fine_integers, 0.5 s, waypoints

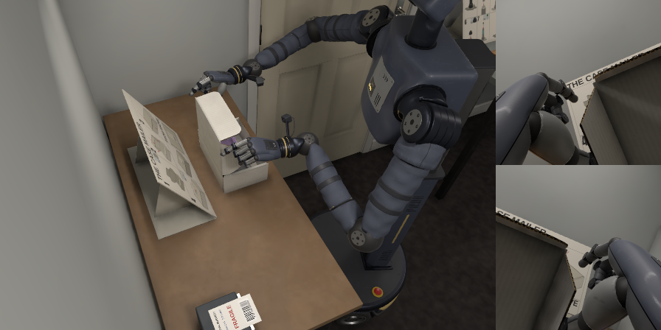R 642 -172 196, 62 51 -59, 61 15 77, 52, tips 15 1 125, 16 93 125, 7 43 74, -10 40 66, -21 39 59. L 537 99 196, 81 4 -59, -55 -30 -78, 53, tips 15 -1 125, 15 -93 126, 7 -44 74, -10 -40 66, -21 -39 59. Base. Camera 536 889 1068, -4 -66 -75, -100 4 1
64163,-17218,19642,14169,21632,12496,5215,1519,86,12454,1552,9279,12518,652,4322,7400,-983,4020,6571,-2107,3919,5927,53678,9914,19604,-19323,13928,-9500,5262,1540,-81,12451,1509,-9306,12556,650,-4379,7404,-986,-4014,6587,-2145,-3939,5949,0,0,0

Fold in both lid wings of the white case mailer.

63896,-15222,19391,12560,23681,12415,5240,1580,97,12466,1553,9283,12516,654,4360,7333,-990,4067,6518,-2117,3919,5905,54809,7750,19378,-18728,16024,-9734,5233,1540,-81,12351,1513,-9321,12555,647,-4373,7347,-992,-4024,6555,-2105,-3951,5914,2,0,2
